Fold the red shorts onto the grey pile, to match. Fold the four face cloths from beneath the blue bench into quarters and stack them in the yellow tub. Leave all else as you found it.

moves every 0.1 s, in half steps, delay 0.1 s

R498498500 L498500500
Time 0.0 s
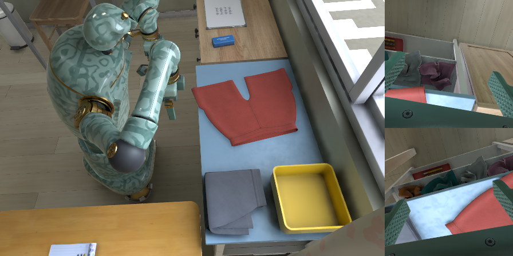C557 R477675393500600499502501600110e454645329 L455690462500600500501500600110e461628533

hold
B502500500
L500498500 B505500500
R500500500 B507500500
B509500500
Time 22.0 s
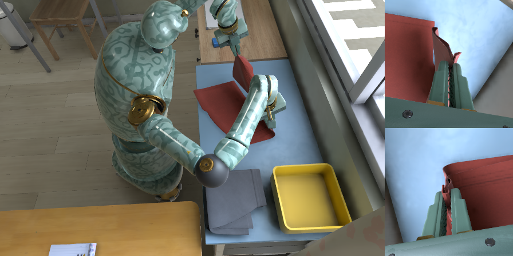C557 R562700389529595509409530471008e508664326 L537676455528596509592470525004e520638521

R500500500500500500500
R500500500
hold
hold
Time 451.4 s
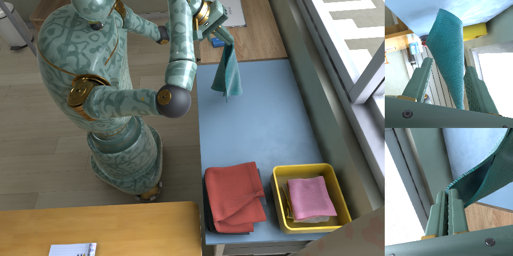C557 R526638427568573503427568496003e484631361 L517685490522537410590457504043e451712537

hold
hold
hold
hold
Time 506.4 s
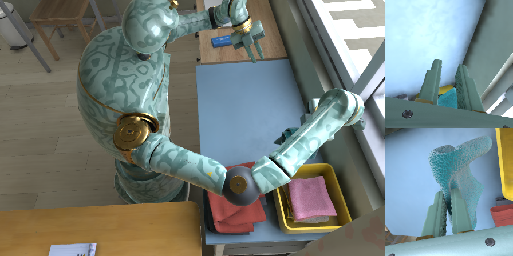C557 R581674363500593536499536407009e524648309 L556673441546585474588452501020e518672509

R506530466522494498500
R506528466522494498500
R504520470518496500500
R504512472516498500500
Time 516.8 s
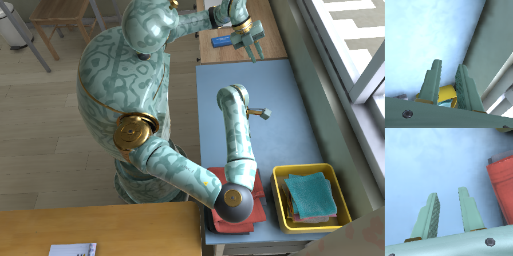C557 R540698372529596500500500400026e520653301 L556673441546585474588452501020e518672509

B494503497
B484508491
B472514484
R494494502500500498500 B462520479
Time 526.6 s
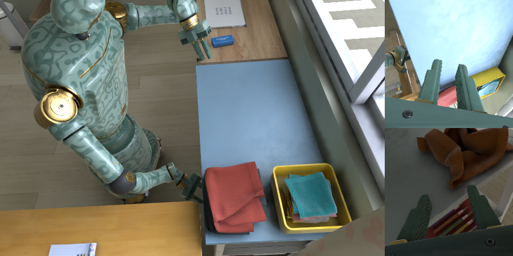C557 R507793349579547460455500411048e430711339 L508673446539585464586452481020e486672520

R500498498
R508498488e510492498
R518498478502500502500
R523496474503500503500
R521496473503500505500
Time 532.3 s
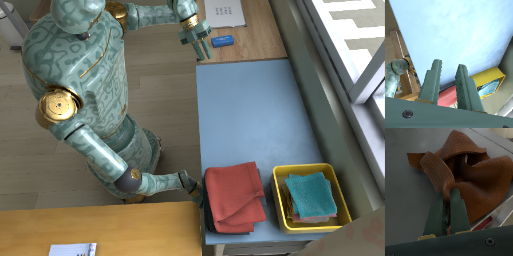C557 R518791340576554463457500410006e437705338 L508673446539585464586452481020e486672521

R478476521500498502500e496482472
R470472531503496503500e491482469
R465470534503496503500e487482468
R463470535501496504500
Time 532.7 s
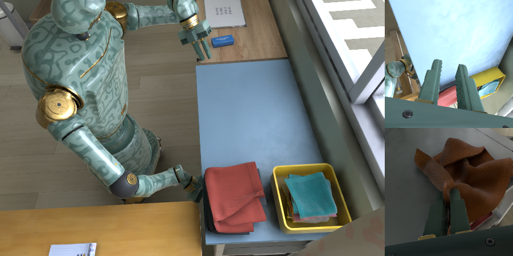C557 R513785345575556466459500409006e435702332 L508673446539585464586452481020e486672521

R465470534501496506500
R467468536503496505500
R465468536503496505500
R463470537501496506500
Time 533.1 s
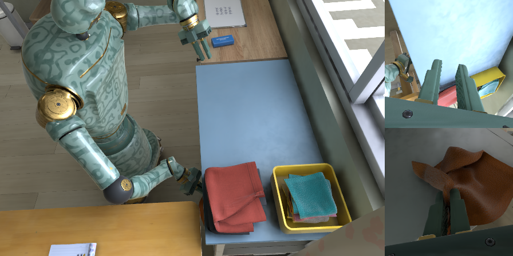C557 R506779352574559469461500408006e433699326 L508673446539585464586452481020e486672520

R465470536501496504500
R468472532501496504500
R480482521
R492492508
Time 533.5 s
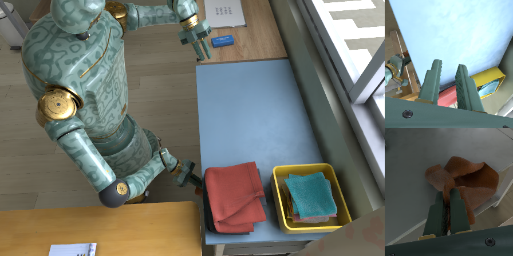C557 R499773359573562471464500407006e430698323 L508673446539585464586452481020e486672520

hold
hold
hold
hold
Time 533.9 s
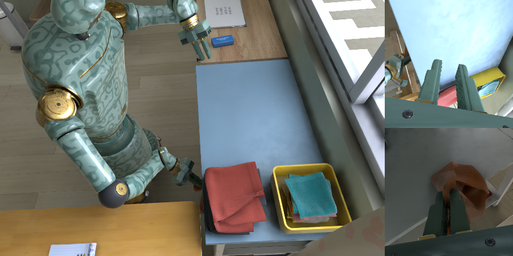C557 R499772359573562471464500407006e430698323 L508673446539585464586452481020e486672521

hold
hold
hold
hold
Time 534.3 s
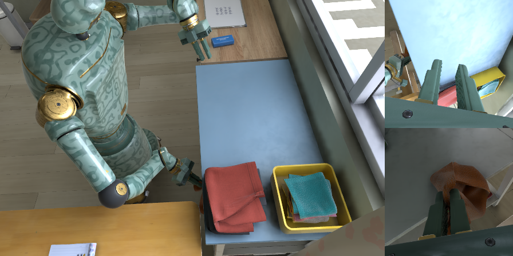C557 R499772359573562471464500407006e430698323 L508673446539585464586452481020e486672521

hold
hold
hold
hold
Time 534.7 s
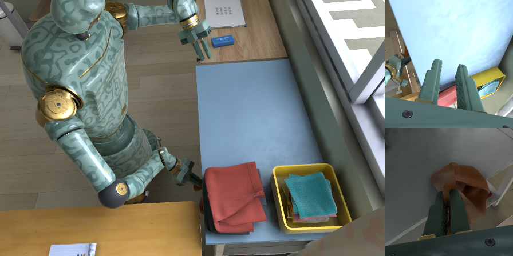C557 R499772359573562471464500407006e430698323 L508673446539585464586452481020e486672521

hold
hold
hold
hold
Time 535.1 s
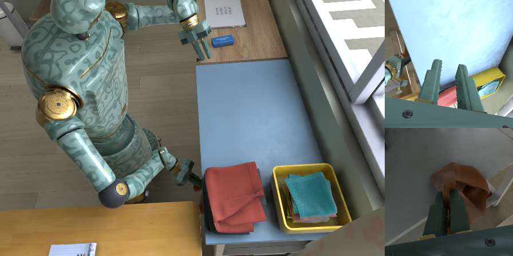C557 R499772359573562471464500407006e430698323 L508673446539585464586452481020e486672521

hold
hold
hold
R485486516504496507500
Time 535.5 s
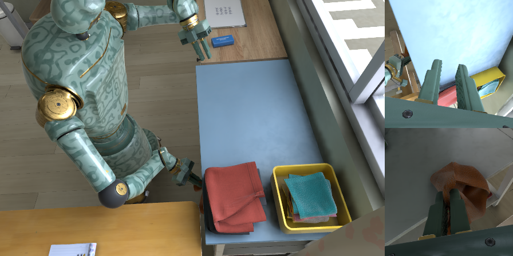C557 R499772359573562471464500407006e430698323 L508673446539585464586452481020e486672521

R472474531505494513500
R465466538505494515500e503478487
R464468539505494515500e506480490
R465468536506492517500
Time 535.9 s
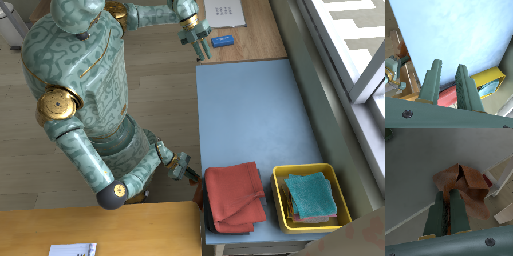C557 R493767365569569476467500406006e430695321 L508673446539585464586452481020e485672520

R465468536506492517500
R472460533505494515500
R477456528505498515500
R481452525503498516500
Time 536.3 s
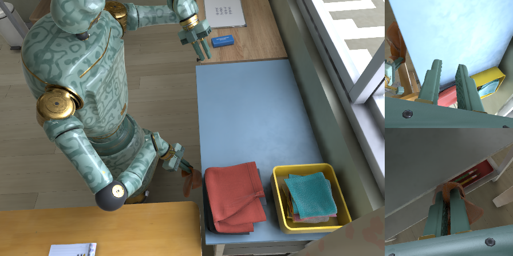C557 R487760372561577482471500404006e431691319 L508673446539585464586452481020e485672520

R481452525503498516500
R479452525503496516500
R481450525505496515500
R485442524505496515500
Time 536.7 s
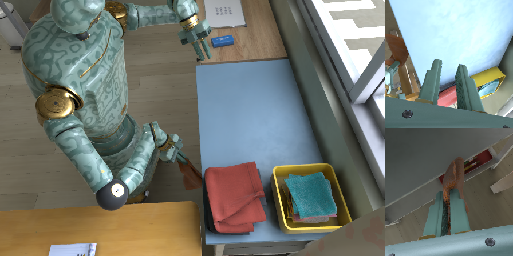C557 R482750377553584485473500404006e433687318 L508673446539585464586452481020e485672520

R488432521504496518500
R490428521504496518500
R488426521504496518500
R489426523504496518500
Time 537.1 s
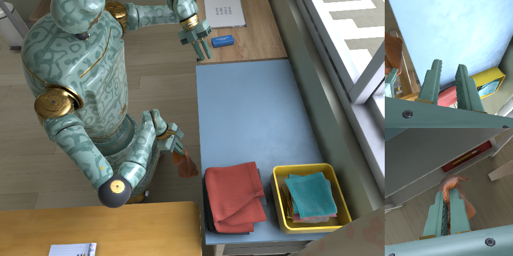C557 R480736382543590489476500403006e437680318 L508673446539585464586452481020e485672520

R491426523504496518500
R495424515505498513500
R498422509504500509500
R499420506501500506500
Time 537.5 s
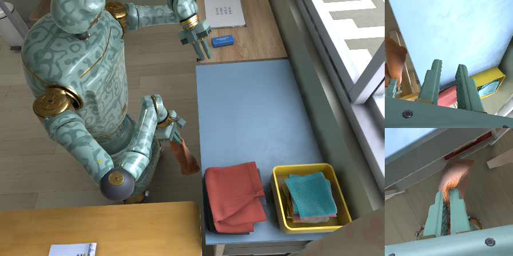C557 R478721385534594493478500402006e442669319 L508673446539585464586452481020e485672520

R500420508501500506500
R500420508501500506500
R499420506501500506500
R501420506501500506500
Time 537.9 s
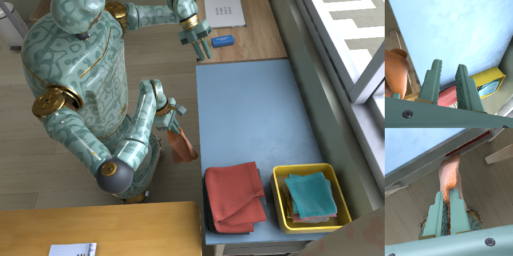C557 R478704386530595493478500402006e445655320 L508673446539585464586452481020e485672520

R501426506501500506500
R499452506
R498482502
hold
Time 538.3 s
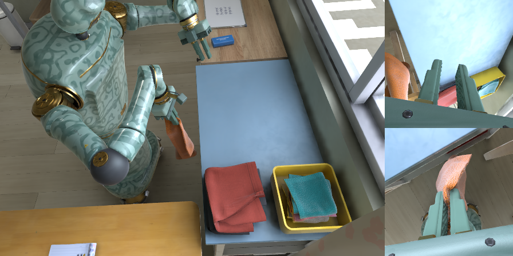C557 R478692387527596494478500402006e445644321 L508673446539585464586452481020e485672520

hold
hold
hold
R498498500500498500500
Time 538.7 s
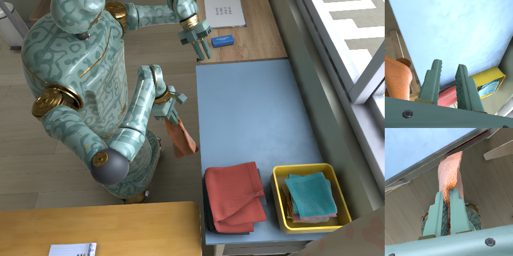C557 R478692387527596494478500402006e445644321 L508673446539585464586452481020e485672520

B500500501
B502501509
R500500500 B505503525
B509505544
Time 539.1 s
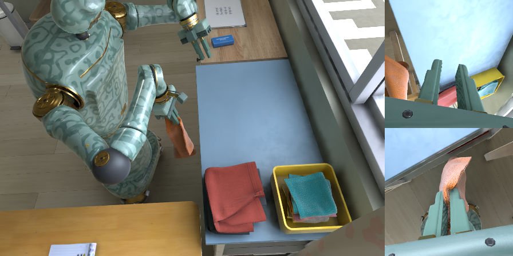C557 R479692389527596495480500402006e446644322 L508673448540585465586452483020e485672521

B512506557
B513507562
B512507559
B510506550
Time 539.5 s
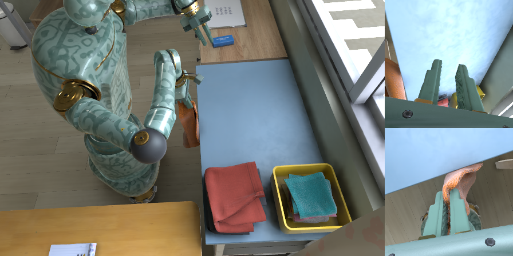C557 R491693409527596499496500400006e467644335 L510673471545585472588452497020e477672539

B507504534
hold
hold
hold
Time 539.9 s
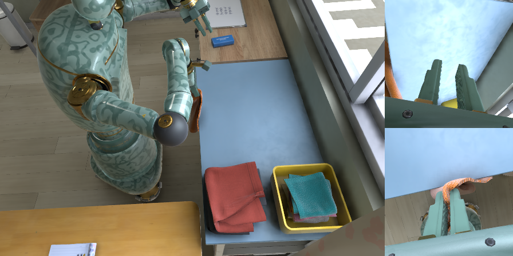C557 R496693419527596501504500400006e481644347 L510673484547585475588452504020e469672550

hold
hold
hold
R498498500
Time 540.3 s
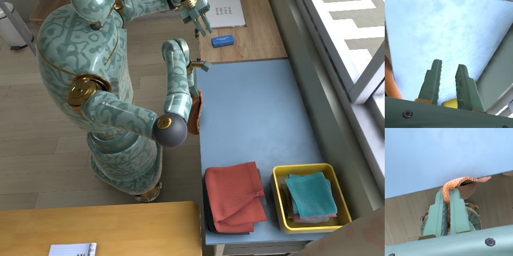C557 R496693419527596501504500400006e481644346 L510673483547585475588452504020e469672550

hold
hold
hold
hold
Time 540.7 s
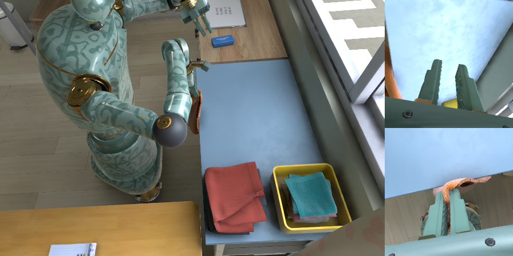C557 R496692419527596501504500400006e481644346 L510673483547585475588452504020e469672550

hold
hold
hold
hold
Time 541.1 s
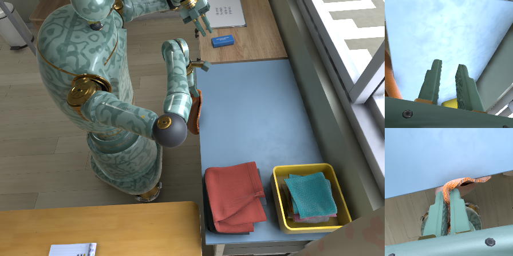C557 R496692419527596501504500400006e481644346 L510673483547585475588452504020e469672550

hold
hold
hold
hold
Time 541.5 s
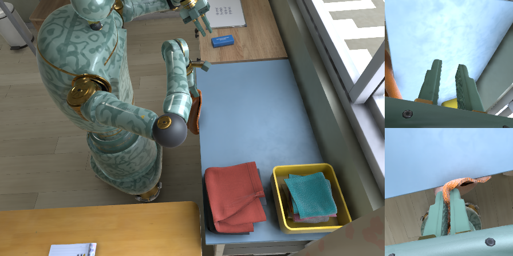C557 R496692419527596501504500400006e481644346 L510673483547585475588452504020e469672550

hold
hold
hold
hold
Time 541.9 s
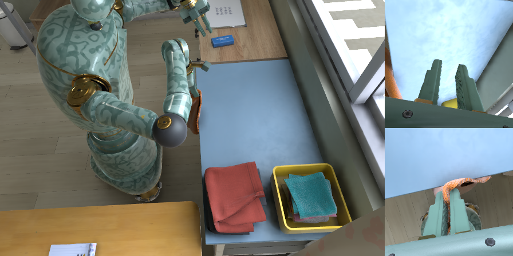C557 R496692419527596501504500400006e481644346 L510673483547585475588452504020e469672550

hold
hold
hold
hold
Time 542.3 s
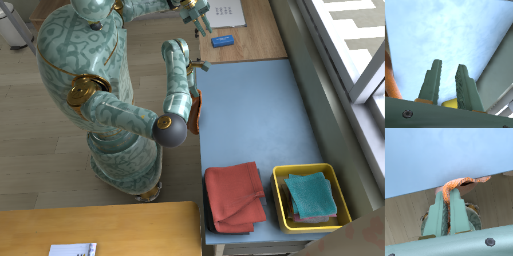C557 R496692419527596501504500400006e481644346 L510673483547585475588452504020e469672550

hold
hold
hold
R514500497 L488514490504498500530
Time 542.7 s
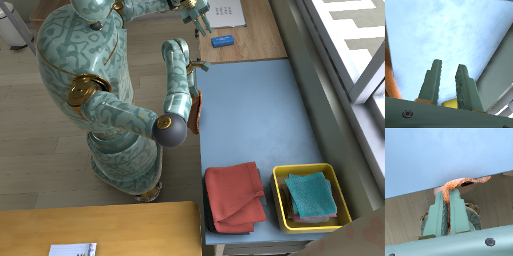C557 R496692419527596501504500400006e481644346 L510673483547585475588452504020e469672550

R528502493500500498500 L479528477506496502500
R536502491 L475534471508496502500
R536502491500498496500 L475534471508496502500
R536500491 L473534473508496502500
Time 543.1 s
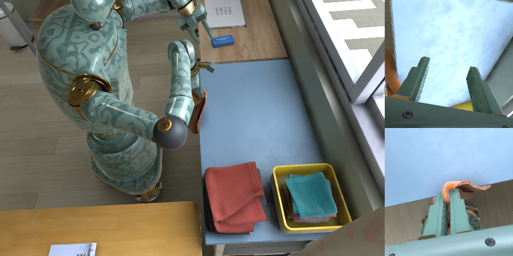C557 R502693418528596501504500400006e481646346 L506678479547586480588453504050e470672548

R536500491 L473536473508496502500
R536502491500500496500 L473534471508496502500e517498475
R536502491 L475534471508496502500
R536502491 L475534471510496502500
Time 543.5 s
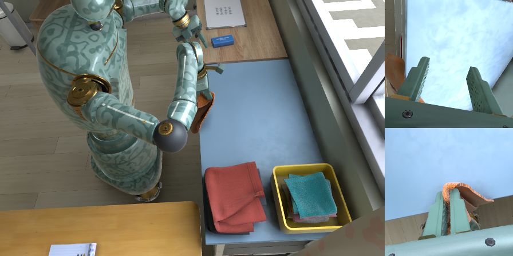C557 R510693416530595501504500400006e481649345 L501686473546588487589454504050e473671544

R536500493500498498500 L475534473510496502500
R536500493500498496500 L473534473508496502500
R536502491 L473534473508496502500
R536502491500500496500 L473534471508496502500
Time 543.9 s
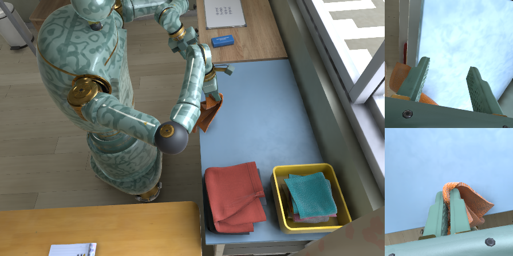C557 R518694415532595501505500400006e481651345 L496693467545589494589455504050e477669538

R536502491 L475534471508496502500e516498461
R536500493500498496500 L475534473508496502500
R532500493 L475532475508496502500
R520500495 L483520483
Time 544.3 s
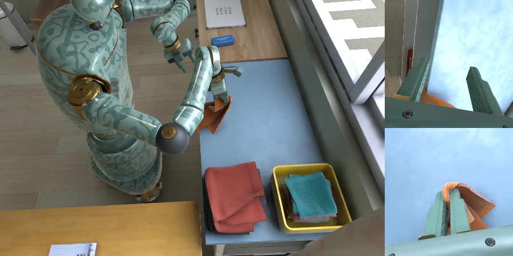C557 R525694413533594501505500400006e481653346 L491701461544590501590456504050e480667530

R508500498500500498500
L498500500
hold
hold
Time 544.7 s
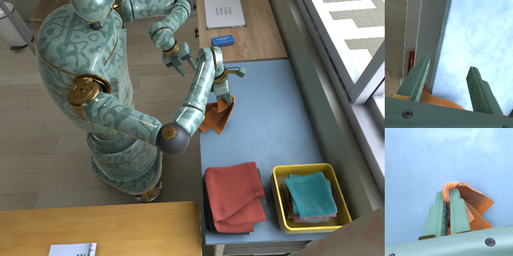C557 R527695413534594501505500400006e481654346 L489702460544590502590456504050e482666527

hold
R498498500
hold
hold
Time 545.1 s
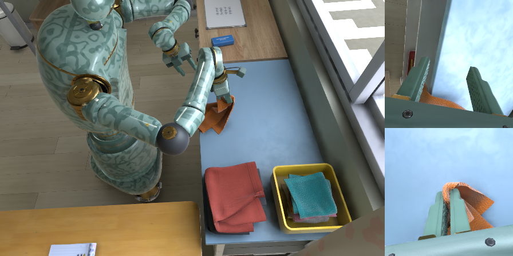C557 R527695413534594501505500400006e481654346 L489702460544590502590456504050e482667527

hold
hold
hold
R508498500 L497510482496502496500
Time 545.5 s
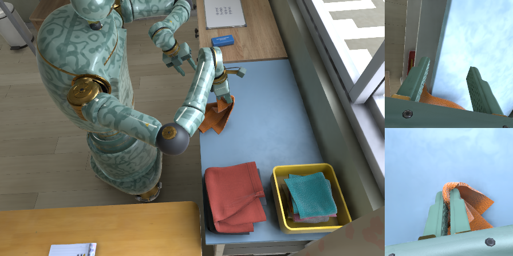C557 R527695413534594501505500400006e481654346 L489702460544590502590456504050e482667527

R520498501 L495522464490506492500e501526478
R526500501500500498500 L496528454488508490500
R526500501 L498526456488508490500
R524498499 L496526456486506491500
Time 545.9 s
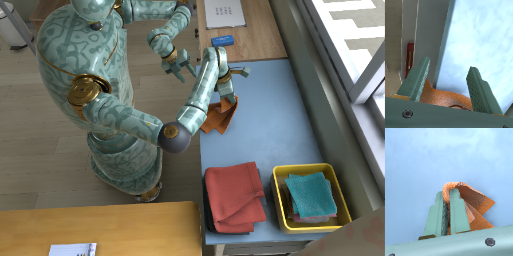C557 R532695413535594501504500400006e482655347 L489707452548587495588452503050e482671524

R524498499500498498500 L496526456486506489500
R524498501500498496500 L496526456488506490500
R524498501 L496526456488508490500
R524498501 L496526456488508490500e475564479
